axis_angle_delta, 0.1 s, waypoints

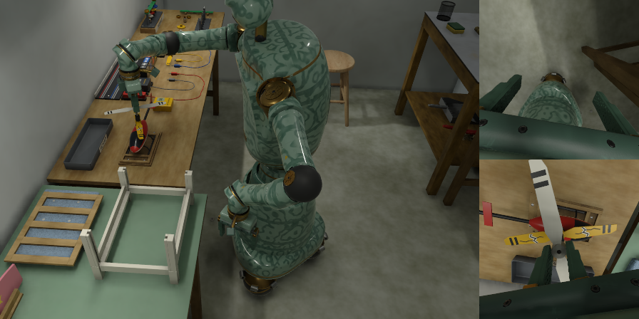R 554 -45 942, 0 0 -100, -21 98 0, 21. L 248 381 666, -1 1 -100, 79 -62 -1, 110. Base. Camera 416 1248 1768, -14 -75 -65, -99 17 2

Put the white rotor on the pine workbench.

right position: -0.8 1.2 5.0; rotation: 0.14 0.46 0.88 0.9; gripper: 1.7
left position: 0.0 0.0 0.0; rotation: -0.07 -0.17 0.98 0.3
base: 0.0 0.0 0.0
